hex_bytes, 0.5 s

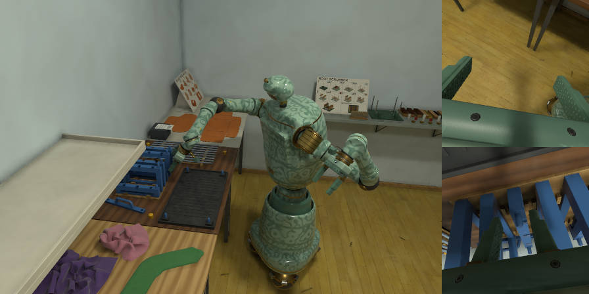R -244 910 1534, -52 85 8, -14 0 -99, 36. L 423 748 1135, -59 78 -23, -18 15 97, 110. Base. Camera 1004, 1 46 89, 100 -2 0

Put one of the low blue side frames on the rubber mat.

7E1811996800800800AB6800800800800800800000800800800
